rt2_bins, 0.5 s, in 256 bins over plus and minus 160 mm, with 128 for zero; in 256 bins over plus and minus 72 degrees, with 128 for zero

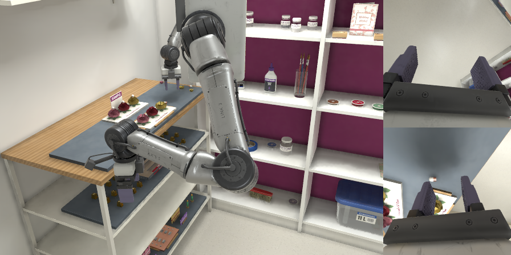R 196 -518 99, 0 0 -100, -100 -10 0, 46. L 268 363 112, 0 0 -100, 0 -100 0, 94. Base. Camera 53 1242 742, 3 -89 -45, -100 -1 -4

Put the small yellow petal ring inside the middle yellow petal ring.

0 128 128 128 128 128 128 130 128 128 128 128 128 128 0 148 119 119
